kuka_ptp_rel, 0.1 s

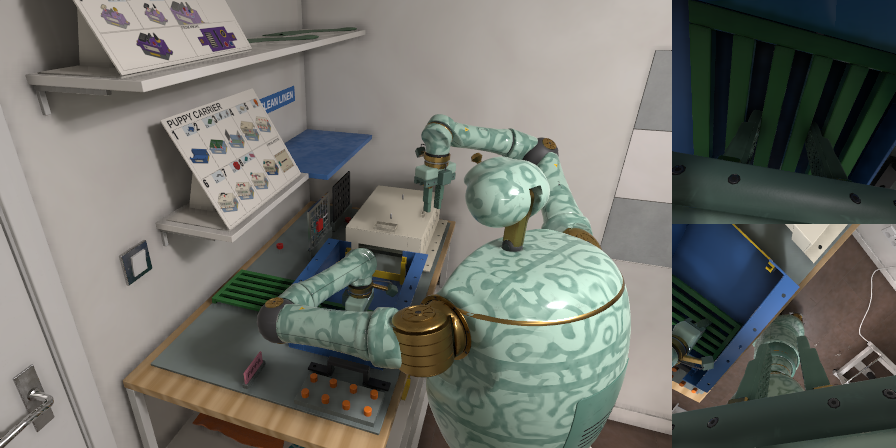R joints 134 38 -96 99 -104 126 -160, 440 -172 1197, 0 1 -100, -3 -100 -1, 29. L joints 84 31 -86 112 114 -111 -30, 421 99 908, -2 0 -100, -56 83 1, 47. Torso joints 307. Base. Camera -348 722 1728, 73 -52 -45, -59 -81 -1

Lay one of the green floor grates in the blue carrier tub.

L: PTP_REL {A1 -0.07, A2 0.04, A3 -0.02, A4 0.04, A5 -0.08, A6 0.05, A7 -0.02}
L: GRIP(56.9)
